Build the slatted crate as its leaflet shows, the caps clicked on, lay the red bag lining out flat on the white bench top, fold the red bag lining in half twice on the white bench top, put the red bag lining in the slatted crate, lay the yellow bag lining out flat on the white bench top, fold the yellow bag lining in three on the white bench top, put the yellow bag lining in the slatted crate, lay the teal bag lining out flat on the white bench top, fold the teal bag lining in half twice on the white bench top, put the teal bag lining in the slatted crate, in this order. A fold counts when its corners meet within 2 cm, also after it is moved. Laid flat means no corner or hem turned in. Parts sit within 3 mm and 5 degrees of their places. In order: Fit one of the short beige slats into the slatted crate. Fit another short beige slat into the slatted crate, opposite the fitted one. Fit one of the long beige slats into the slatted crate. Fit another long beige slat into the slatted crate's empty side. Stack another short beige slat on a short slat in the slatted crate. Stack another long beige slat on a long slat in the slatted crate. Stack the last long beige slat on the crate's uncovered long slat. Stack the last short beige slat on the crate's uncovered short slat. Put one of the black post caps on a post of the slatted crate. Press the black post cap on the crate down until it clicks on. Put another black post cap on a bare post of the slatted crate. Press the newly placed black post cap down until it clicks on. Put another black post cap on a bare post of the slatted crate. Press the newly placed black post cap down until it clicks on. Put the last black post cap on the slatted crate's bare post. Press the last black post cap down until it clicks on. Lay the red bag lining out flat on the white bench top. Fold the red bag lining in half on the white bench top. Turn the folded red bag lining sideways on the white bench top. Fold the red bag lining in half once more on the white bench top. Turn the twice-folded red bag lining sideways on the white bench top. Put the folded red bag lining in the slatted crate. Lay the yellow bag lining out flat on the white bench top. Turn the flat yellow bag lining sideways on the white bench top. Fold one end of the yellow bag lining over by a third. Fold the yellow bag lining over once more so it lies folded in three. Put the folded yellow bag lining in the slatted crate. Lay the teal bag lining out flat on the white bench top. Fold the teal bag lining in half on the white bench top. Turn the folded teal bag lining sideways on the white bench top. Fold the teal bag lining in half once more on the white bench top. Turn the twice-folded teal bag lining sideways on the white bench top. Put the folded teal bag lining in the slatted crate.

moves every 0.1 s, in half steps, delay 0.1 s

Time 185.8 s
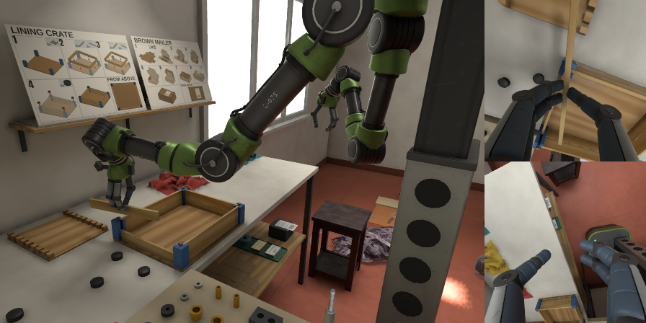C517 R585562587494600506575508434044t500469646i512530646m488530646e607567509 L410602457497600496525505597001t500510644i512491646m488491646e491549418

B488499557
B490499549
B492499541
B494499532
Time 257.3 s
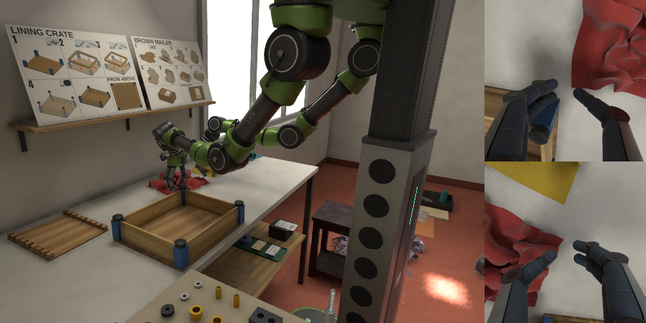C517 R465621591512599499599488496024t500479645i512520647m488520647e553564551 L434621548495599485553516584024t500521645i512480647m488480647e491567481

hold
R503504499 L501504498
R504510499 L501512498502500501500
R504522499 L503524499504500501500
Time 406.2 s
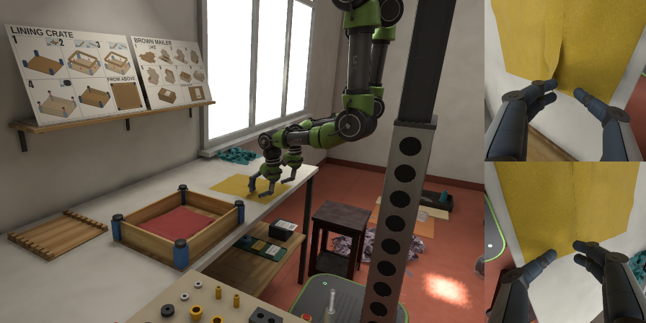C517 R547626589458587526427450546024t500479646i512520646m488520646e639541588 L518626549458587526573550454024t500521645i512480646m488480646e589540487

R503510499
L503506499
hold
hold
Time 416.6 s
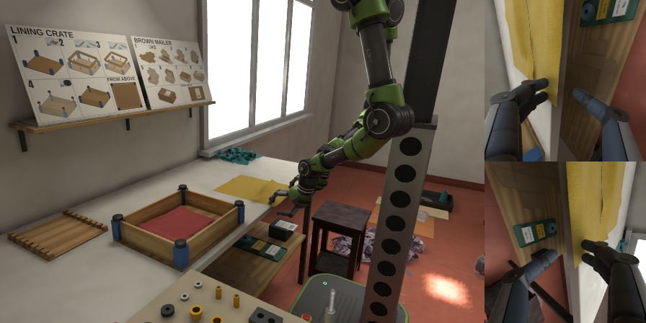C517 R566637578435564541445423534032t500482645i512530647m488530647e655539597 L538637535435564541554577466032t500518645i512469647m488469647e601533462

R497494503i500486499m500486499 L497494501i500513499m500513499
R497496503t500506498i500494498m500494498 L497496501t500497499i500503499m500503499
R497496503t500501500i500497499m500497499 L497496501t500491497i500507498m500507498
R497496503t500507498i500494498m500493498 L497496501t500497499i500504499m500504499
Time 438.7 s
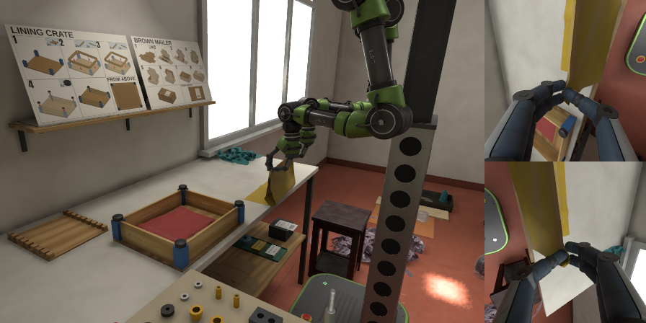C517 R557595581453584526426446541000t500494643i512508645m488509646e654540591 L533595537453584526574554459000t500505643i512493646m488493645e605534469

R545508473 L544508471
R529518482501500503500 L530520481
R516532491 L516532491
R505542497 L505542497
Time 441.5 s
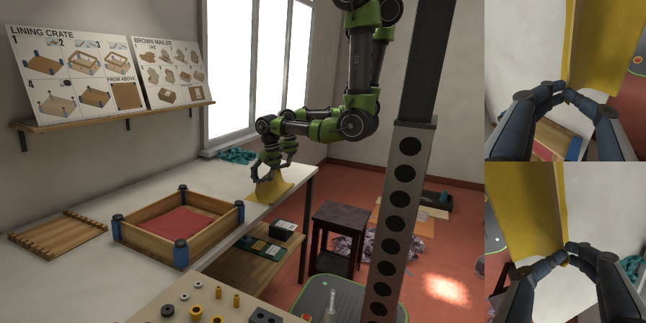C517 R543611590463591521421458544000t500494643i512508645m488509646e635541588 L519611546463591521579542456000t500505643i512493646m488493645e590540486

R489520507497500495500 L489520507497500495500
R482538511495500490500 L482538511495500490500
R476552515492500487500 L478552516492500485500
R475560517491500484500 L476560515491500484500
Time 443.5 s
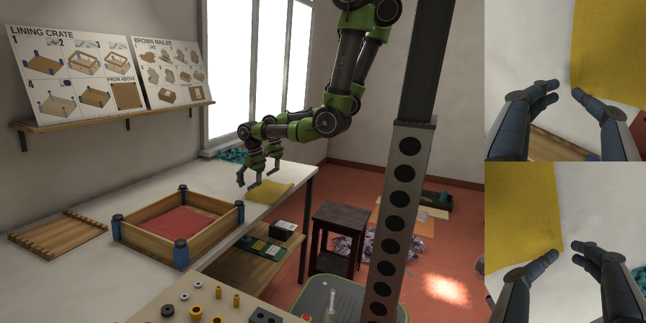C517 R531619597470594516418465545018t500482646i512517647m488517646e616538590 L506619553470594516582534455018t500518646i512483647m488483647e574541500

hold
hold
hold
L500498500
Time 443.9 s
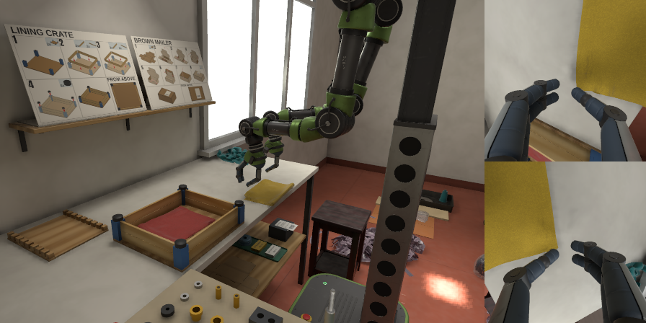C517 R530615598467593518419462545018t500482646i512517647m488517646e618538589 L506616554467593518581538455018t500518646i512483647m488483647e576541498

hold
hold
R508496496501500503500t500496500i500504500m500504500 L508494496501500503500t500504500i500496500m500496500
R518492491503500505500t500487500i500513500m500513500 L517490493503500505500t500512500i500488500m500488500
R536488481506502513500t500487500i500513500m500513500 L536488482509502511500t500513500i500487500m500487500
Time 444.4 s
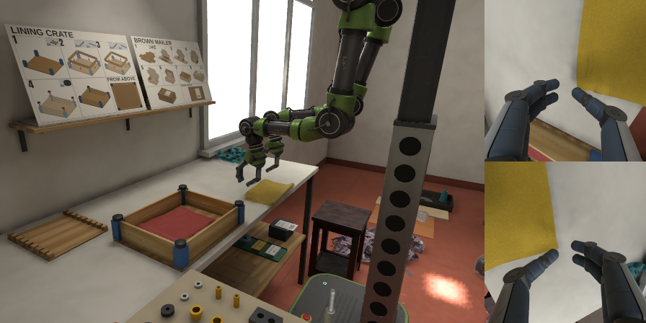C517 R530615598467592519419462545022t500480646i512518647m488519646e618539589 L506615553466592518581538455021t500520646i512482647m488482647e576541498

R556488471512502521500 L556488471512504521500
R586490457519504532500i500505500 L583490454519504532500
R607494446523506539500 L604494442523506539500
R619502441524506542500 L614504437526506543500m500499500
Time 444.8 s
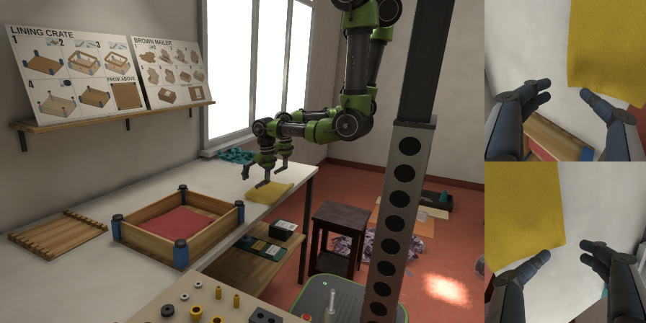C517 R542614591454584528427446542045t500468646i512530647m488530646e639541588 L517614547453584527573554458044t500531646i512470647m488470647e593539483

R617514442524506542500 L612518439526506543500
R598538453519504536500 L591540449521504537500
R576558462515502530500 L570560461518504529500
R548574476510500520500 L543572474
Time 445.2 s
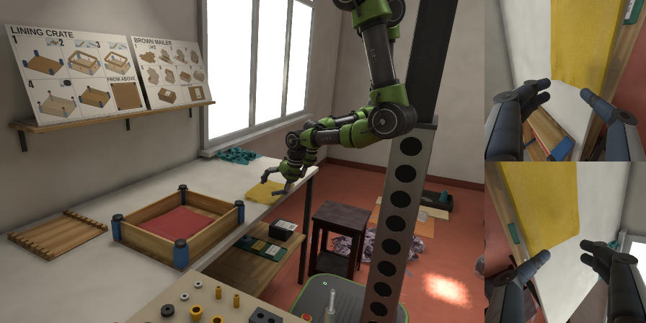C517 R557616584440570538440429537045t500468646i512530647m488531646e657539593 L532617539439570537559572463045t500532646i512470647m488470647e605533466

R528578486504500512500 L523576487508502509500
R513566494 L510562495
R508548496 L505544497
R504528499 L503524499
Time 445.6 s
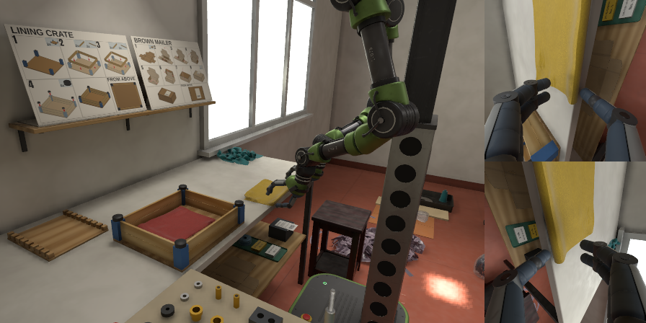C517 R562629581435564541446423534045t500468646i512530647m488531646e658539596 L536629537435564540555577466045t500532646i512470647m488470647e603532461

hold
hold
hold
hold
hold
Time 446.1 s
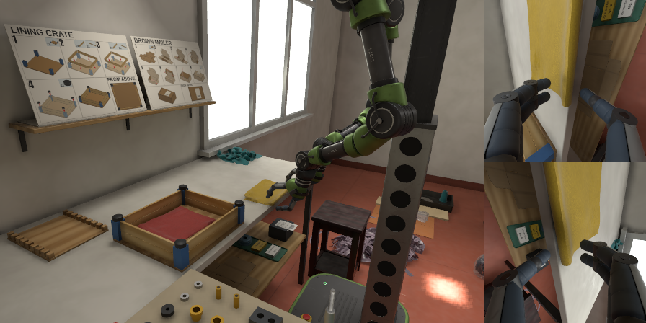C517 R562631581435564540446424534045t500468646i512530647m488531646e657539596 L536630537435564540555576466045t500532646i512470647m488470647e603532462

hold
R498500499 L499500502
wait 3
L503482499t500495500i500505500m500504500
L503466499498500499500t500494500i500506500m500510500
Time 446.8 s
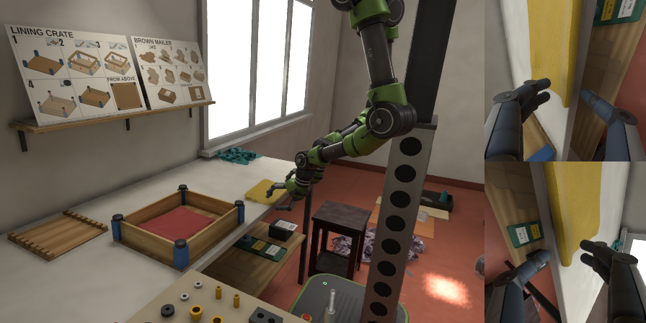C517 R562631581435564540446424534045t500468646i512530647m488531646e657539596 L536631537435564540555576466045t500532646i512470647m488470647e603532462

L495446503492502491500m500510500
L482438511485504482500t500494500i500506500m500505500
L461450521473508468500t500498500i500501500
L443468531465512454500t500494498i500505499m500503499
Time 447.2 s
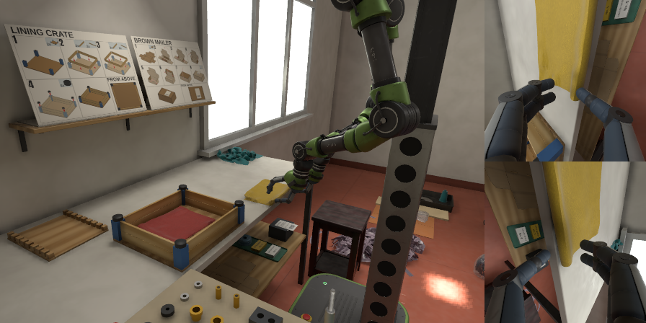C517 R562631581435564540446423534045t500468646i512530647m488531646e657539596 L534622538442572537560569459029t500524646i512477647m488478647e605532464

R499500502 L430486538460514444500t500497500i500503500m500502500
L428496539459514440500t500494498i500505499m500504499
L436508533465514448500t500490497i500508498m500508498
L449520525472510459500t500500501i500501500m500500501
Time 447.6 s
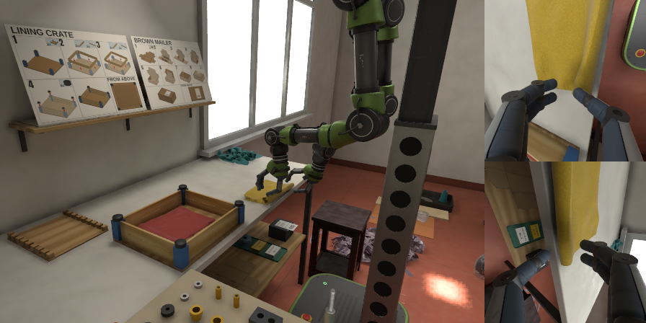C517 R562631582435564540446424535045t500468646i512530647m488531646e657539596 L523621544470593522572538442019t500518644i512481646m488482646e590540486

L467532516482508473500m500498501
L477538511t500506502i500496501
L477532511
L470520515i500499500
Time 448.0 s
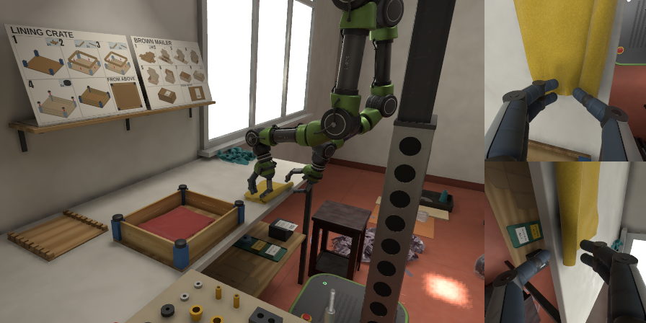C517 R561631582435565540446424535045t500468646i512530647m488531646e657539596 L519626546482597516574524437022t500520646i512481646m488481647e580541495

L462508519
L459502520
L457500521
L459500520
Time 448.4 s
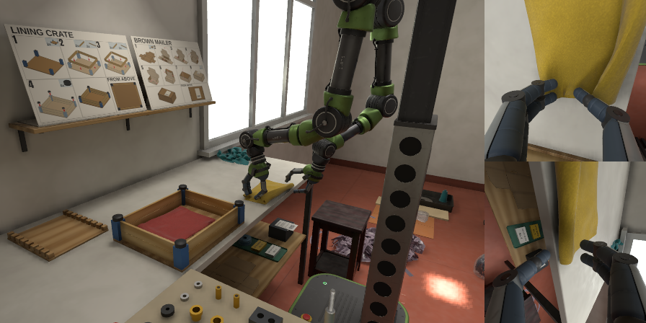C517 R562631582435564540446424535045t500468646i512530647m488531646e657539596 L513628549482597515574524437024t500521645i512480646m488480647e574541500

L460498518
L460498518
L461498516
L463498517
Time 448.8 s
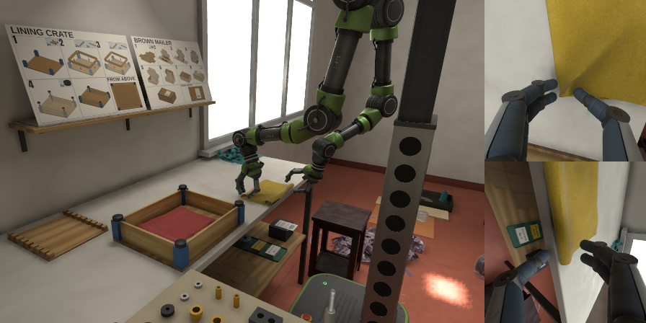C517 R562631582435564540446424535045t500468646i512530647m488531646e657539596 L505628553482597515574524437024t500521645i512480646m488480647e566539506

L463496517
L465490516
L468470514
L475448513
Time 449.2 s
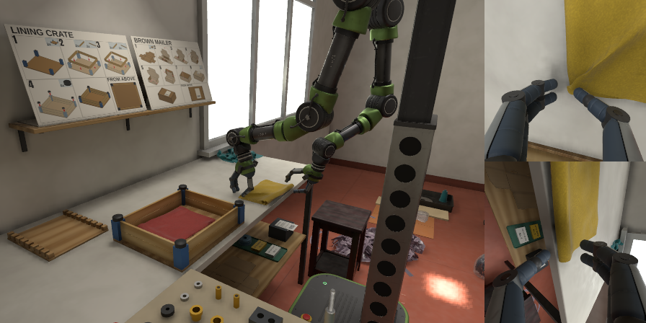C517 R562631582435564540446424535045t500468646i512530647m488531646e657539596 L499627555482597515574524437024t500521645i512480646m488480647e561538509

L485438508
L492442504
L497460501
hold
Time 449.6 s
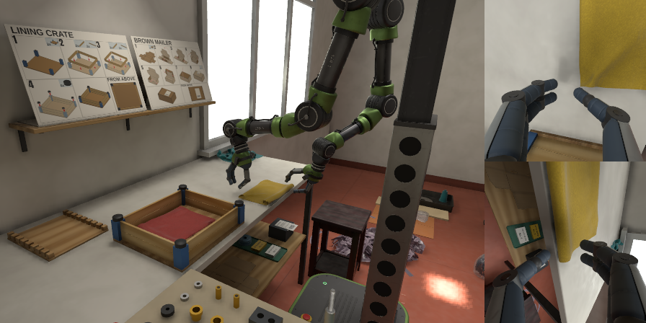C517 R562631582435564540446424535045t500468646i512530647m488531646e657539596 L497618556482597515574524437024t500521645i512480646m488480647e561538509

hold
hold
hold
R504500495t500495500i500506500m500506500 L505492497501498503500t500508500i500491500m500491500
R507500492 L511486493503498505500t500516500i500484500m500484500
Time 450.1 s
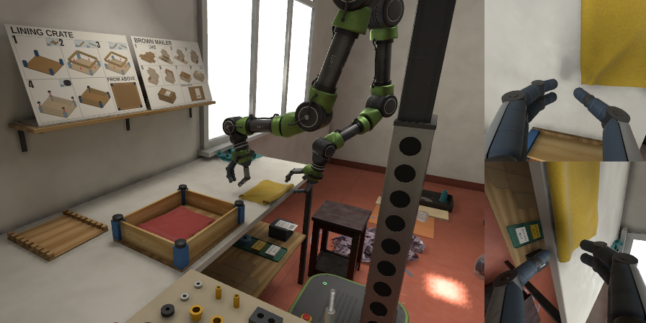C517 R562631582435564540446424535045t500468646i512530647m488531646e657539596 L496617557482597515574524437024t500521645i512480646m488480647e561538509

R510500489t500495500i500505500m500505500 L529480484507496511500m500485500
R513502487 L549476474511496517500
R510502489 L577478461516494527500
R510500491 L598482447524490536500
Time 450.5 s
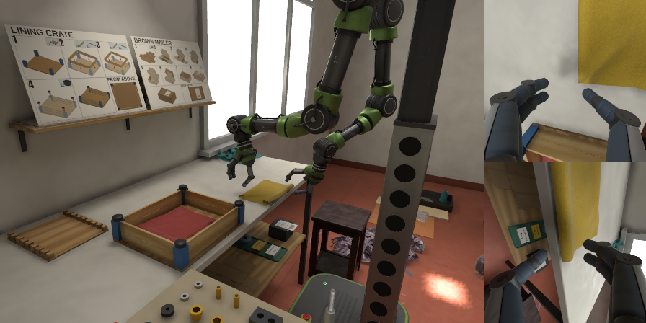C517 R563631580435564540446424535056t500463646i512536647m488536646e657539597 L501614554475595519574531440054t500537645i512465647m488465647e573540501

R506500494 L619490437530488542500
L628496429533488545500
L627506431533490545500
L615520436532490543500
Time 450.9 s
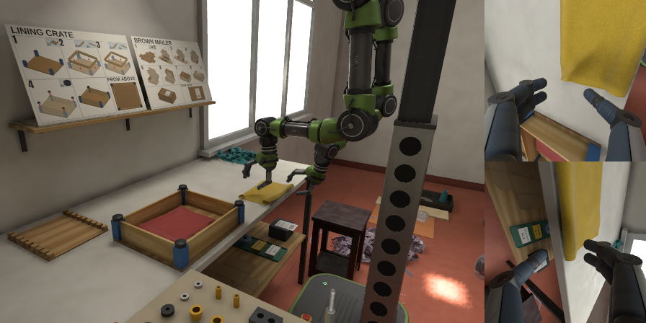C517 R564631579435564540446424534056t500463646i512536647m488536646e657539597 L517612546456585529568553450056t500537645i512464646m488464647e593539483

L594542447526492534500
L573562459523494527500
L546576476
L526580486509500510500
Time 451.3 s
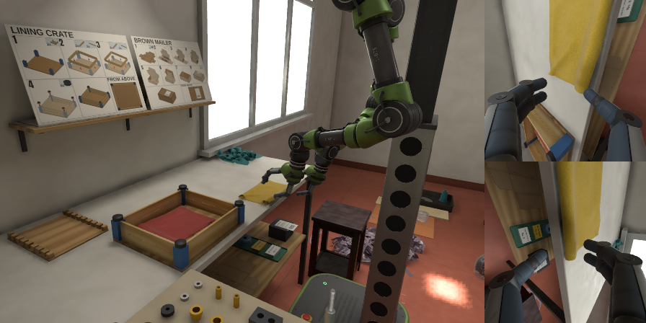C517 R564631579435564540446423534056t500463646i512536647m488536646e657539597 L533618537438568538557573463056t500537645i512464646m488464647e607531462

L510568495
L505552497
L502530501500500500500
hold
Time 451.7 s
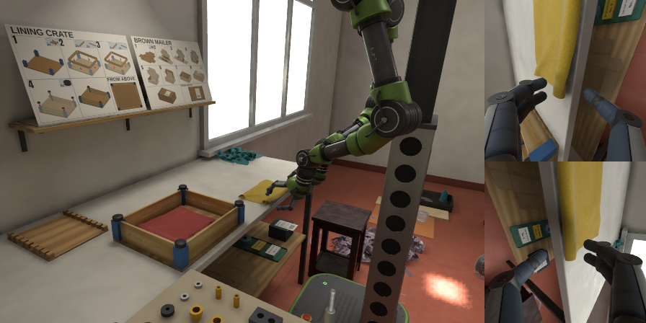C517 R564631579435564540446424534056t500463646i512536647m488536646e657539597 L536629535435564541554577466056t500537645i512464646m488464647e605531461

L502504501
hold
hold
hold
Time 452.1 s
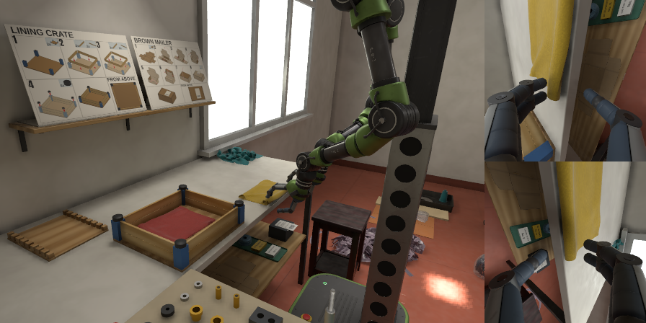C517 R564631579435564540446424534056t500463646i512536647m488536646e657539597 L536631535435564541554577466056t500537645i512464646m488464647e604532462

R497512503 L495512503
R492522506 L492522506
R489530507 L487530506
R487530506 L489532509
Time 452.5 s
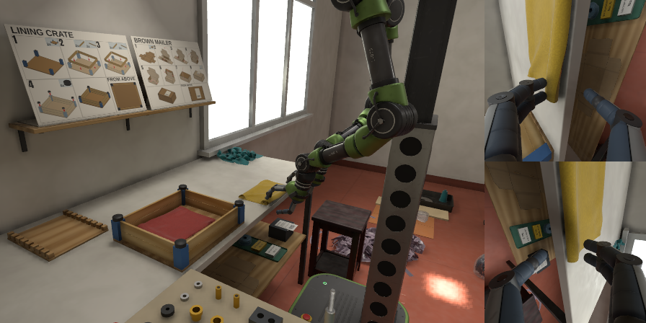C517 R563633580435564540446423535056t500463646i512536647m488536646e656539596 L535633536435564540554577466056t500537645i512464646m488464647e604532463

R489528507 L489530507
R491524508 L492526506
R499516502 L500516500
R510508495 L511508493
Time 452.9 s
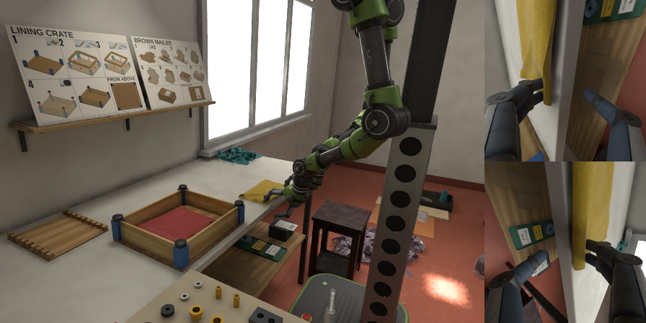C517 R561638581435564540446423535057t500463646i512537647m488536646e652540594 L533638537435564541554577466058t500537645i512463646m488462647e601534467

R522504486 L522504486
R529502482i500498500 L530504481m500504499
R529500484i500497500m500497501 L527502482i500503500
R523500487t500504500i500495500m500495501 L524498485t500496500i500505500m500505500
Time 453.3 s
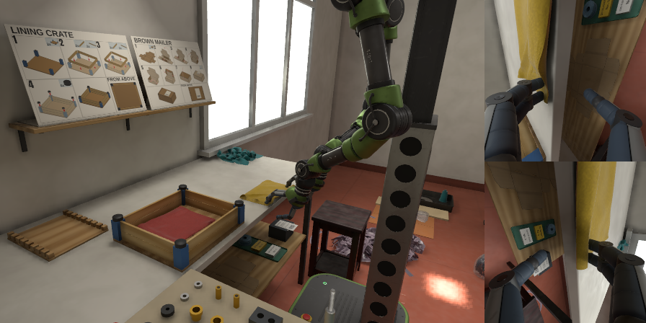C517 R564638579435564541446423534059t500463646i512539647m488538646e653540595 L536638535435564541554577466059t500537645i512461647m488462647e602534465

R513498494t500512500i500488500m500488500 L514496490t500488500i500512500m500512500
R505496497t500512500i500488500 L506494496t500488500i500512500
R501496503t500513500i500488500m500492500 L500494500t500488500i500512500m500512500
R501496503t500512499i500501499m500501499 L498496499t500488500i500499500m500499500
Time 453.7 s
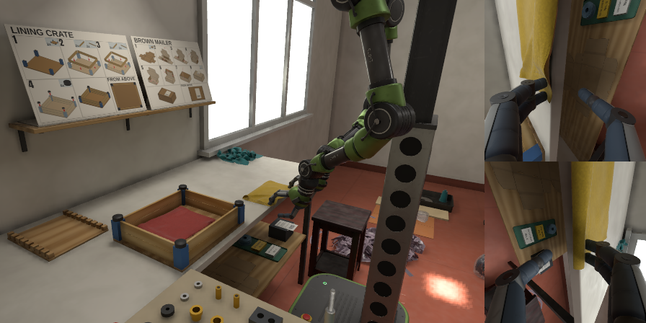C517 R566637577435564540446423534044t500473646i512534647m488534647e654539596 L538637534435564541554577466043t500527646i512467647m488467647e602533462

R501496504t500504499i500495499m500494499 L498496499t500497499i500504499m500503499
R499496504t500503500i500498499m500495499 L498496499t500494498i500509498m500509498
R497494503t500503501i500499500m500488500 L497494501t500496500i500510500m500509500
R497492503t500504501m500488500 L497492503t500497501i500512500m500512500
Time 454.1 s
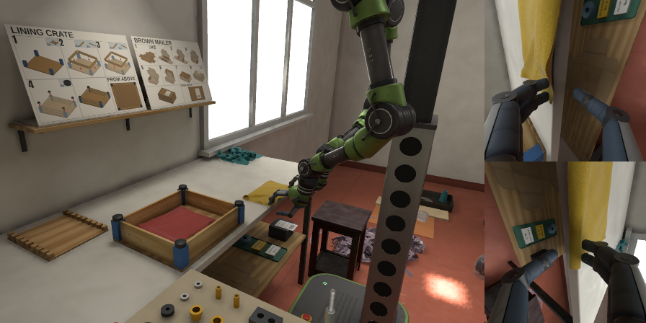C517 R565637578435564540446423534033t500481646i512532647m488530647e654539596 L538636534435564541554577466029t500518644i512472647m488472646e602532462

R497492503t500503500i500501500m500487500 L497494501t500498501i500512500m500511500
R497494503t500503499i500497500m500497499 L497494501i500506499m500506500
R497494503t500509496i500491498m500493497 L497496501t500492498i500506498m500505498
R497494503t500500499i500492500m500498499 L497496501t500499500i500506499m500505499
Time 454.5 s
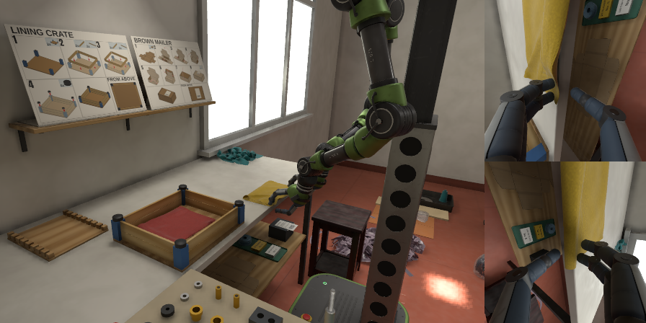C517 R565636578435564540446423534027t500484645i512531647m488525647e655539596 L537635534435564541554577466022t500517645i512477647m488477647e603532463

R497492503t500498501i500488500m500499500 L497494501i500506500m500506500
R497492503t500500502i500496501 L497494501t500499501i500505500m500504500
R497492501i500495500m500501500 L497492501t500496501i500506500m500505500
R497492501t500505500i500495500 L497492501i500506499m500506499
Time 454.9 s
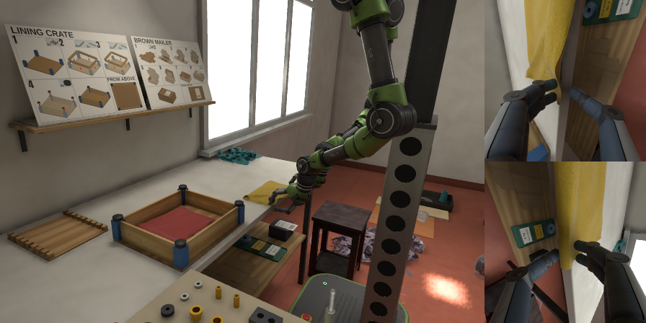C517 R564635579435564540445424534019t500486646i512521647m488523647e655539596 L536634535435564541554577466016t500514645i512481647m488481647e603532463

R497490501t500505500 L497492501t500495500i500506500m500505500
R497490501t500505500i500495500 L497492501t500494500i500506500m500505500
Rt500505500i500495500 L499494502t500494500i500506500m500504501
Rt500505500i500495500 L499494502t500494500i500506500m500505500
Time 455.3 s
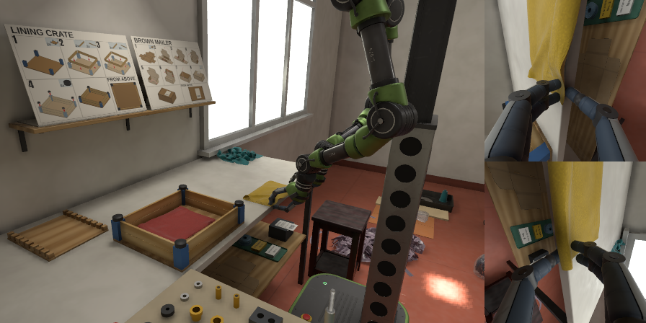C517 R564633579435564540446424535011t500492646i512516647m488524646e656539596 L536633535435564540554577466004t500508646i512487647m488487647e604532463

R500498500t500505500i500495500 Lt500494499i500507499m500506500
Rt500500499i500494500 Lt500496499i500508499m500507499
Rt500500499i500494499 Lt500497498i500505498m500507499
Ri500493499 Li500504498m500508499
Ri500492499 Lt500494497i500506497m500504498
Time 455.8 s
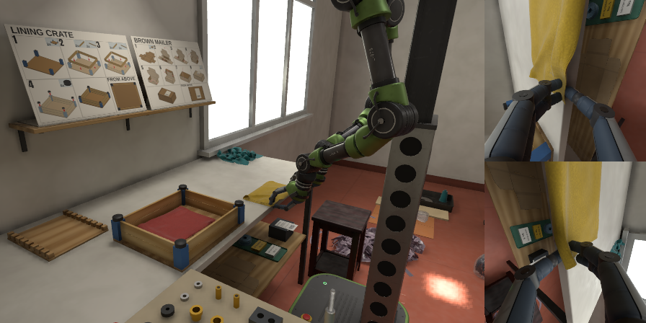C517 R564633579435564540446423535008t500492646i512512648m488524646e656539596 L536632535435564541554577466002t500508647i512488648m488490648e604532462

Ri500497499 Lt500489496i500510497m500507497
Rt500507497i500493497m500496499
Rm500495499 Lm500507497
hold
Li500510496
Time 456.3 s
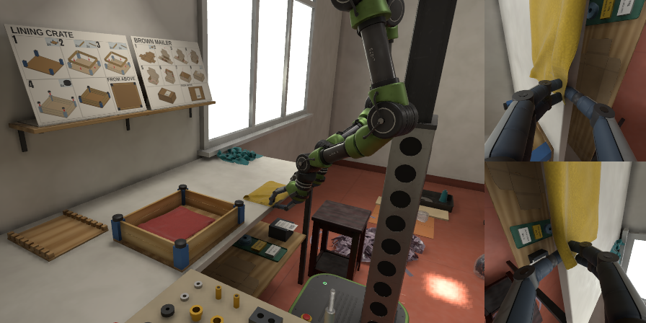C517 R564633579435564540446423535006t500494645i512512648m488520646e656539597 L536632535435564541554577466001t500507647i512488649m488490648e604532462

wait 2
R502494501 L502496501
R503488499 L503488499
R505472497 L505474497
R508458496t500505498 L508458496
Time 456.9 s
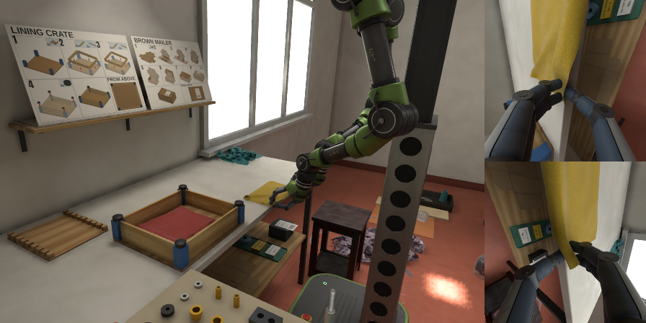C517 R564632579435564540446423535004t500495645i512511647m488519646e656539597 L536632535435564541554577466000t500506647i512488648m488490648e604532462

R510438495i500492497m500498499 L510438495t500490495m500508497
R513420494t500506497 L511420493i500511496
R511402493t500507497i500491497m500497499 L511404493t500489494m500509496
R510392495502500501500t500508496i500491496m500497499 L508392494t500488494i500512495
